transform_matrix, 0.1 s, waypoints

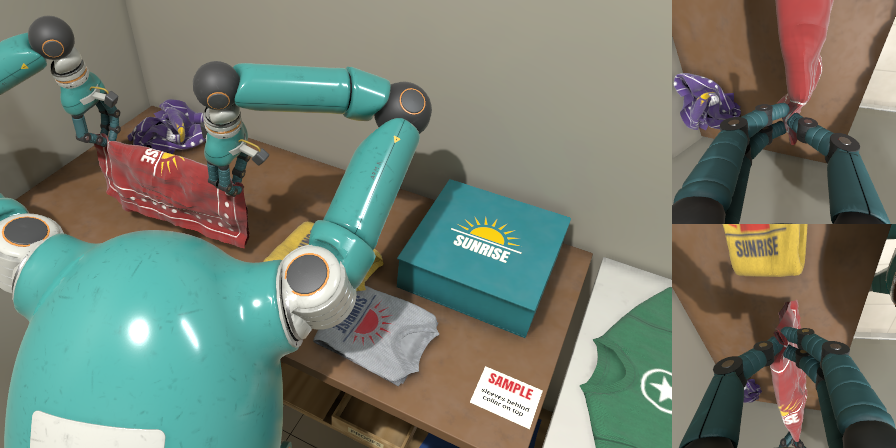R 339 -33 200, 21 6 -98, -93 34 -17, 0, tips 0 -9 146, 12 4 146, -12 3 147. L 444 264 198, 19 -7 -98, -93 30 -20, 0, tips 0 11 145, 12 -2 146, -12 -2 146. Base. Camera -488 -357 897, 73 12 -68, 16 -99 0
right matrix: -0.317 -0.926 0.206 0.339 -0.940 0.336 0.065 -0.033 -0.129 -0.173 -0.976 0.200; gripper: 0.000; thumb: 0.000 -0.009 0.146; index: 0.012 0.004 0.146; middle: -0.012 0.003 0.147
left matrix: -0.305 -0.934 0.187 0.444 -0.952 0.297 -0.067 0.264 0.007 -0.199 -0.980 0.198; gripper: 0.000; thumb: 0.000 0.011 0.145; index: 0.012 -0.002 0.146; middle: -0.012 -0.002 0.146
base: 0.000 0.000 0.000

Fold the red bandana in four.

right matrix: -0.317 -0.926 0.206 0.337 -0.940 0.336 0.064 -0.032 -0.129 -0.173 -0.976 0.201; thumb: 0.000 0.006 0.139; index: 0.012 -0.006 0.142; middle: -0.012 -0.009 0.141
left matrix: -0.302 -0.936 0.183 0.444 -0.953 0.294 -0.068 0.264 0.010 -0.195 -0.981 0.198; thumb: 0.000 0.001 0.140; index: 0.012 0.005 0.142; middle: -0.012 0.008 0.141
base: 0.001 0.000 0.000
